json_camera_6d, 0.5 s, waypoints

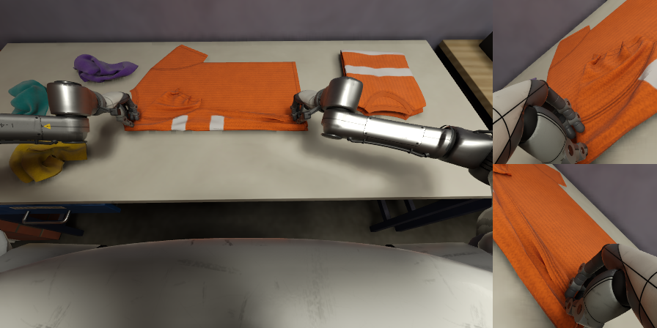R 184 -158 729, 0 46 89, -34 -83 44, 0, tips 18 48 131, 24 61 134, 6 62 134, -11 62 131. L -402 -155 727, 0 47 88, -6 88 -47, 14, tips 16 -36 134, 25 -66 136, 7 -66 136, -11 -67 131. Base. Head 0 62. Camera 1429, 0 -47 -89
{"right": {"position": [0.184, -0.158, 0.729], "rotation": [-0.941, 0.298, -0.158, -0.338, -0.834, 0.436], "gripper": 0.000, "thumb": [0.018, 0.048, 0.131], "index": [0.024, 0.061, 0.134], "middle": [0.006, 0.062, 0.134], "ring": [-0.011, 0.062, 0.131]}, "left": {"position": [-0.402, -0.155, 0.727], "rotation": [0.998, 0.053, -0.028, -0.060, 0.882, -0.467], "gripper": 0.014, "thumb": [0.016, -0.036, 0.134], "index": [0.025, -0.066, 0.136], "middle": [0.007, -0.066, 0.136], "ring": [-0.011, -0.067, 0.131]}, "base": [0.000, 0.000, 0.000], "head": [-0.002, 1.083]}

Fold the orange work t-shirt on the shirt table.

{"right": {"position": [0.184, -0.154, 0.736], "rotation": [-0.943, 0.294, -0.155, -0.333, -0.836, 0.437], "gripper": 0.014, "thumb": [0.016, 0.036, 0.134], "index": [0.025, 0.066, 0.136], "middle": [0.006, 0.065, 0.135], "ring": [-0.011, 0.066, 0.131]}, "left": {"position": [-0.402, -0.151, 0.734], "rotation": [0.999, 0.046, -0.024, -0.052, 0.883, -0.467], "gripper": 0.013, "thumb": [0.016, -0.035, 0.134], "index": [0.025, -0.066, 0.135], "middle": [0.007, -0.066, 0.136], "ring": [-0.011, -0.068, 0.131]}, "base": [0.000, 0.000, 0.000], "head": [-0.002, 1.082]}
